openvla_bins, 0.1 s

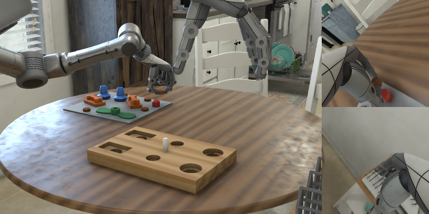R 88 -62 670, 0 96 30, 99 5 -15, 104, tips 9 -10 133, 25 112 135, 7 113 135, -11 113 131. L 3 -51 1558, 1 95 30, -92 12 -36, 11, tips 16 -29 122, 18 -66 123, 7 -47 73, -11 -44 65. Base. Camera 470, -1 -95 -30

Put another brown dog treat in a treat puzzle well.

128 128 128 128 128 128 255 128 128 128 128 128 128 128 128 128 128 128 128 130 131 110 128 128 128 0 128 128 128 128 128 128 128 128 127 128 128 126 128 128 128
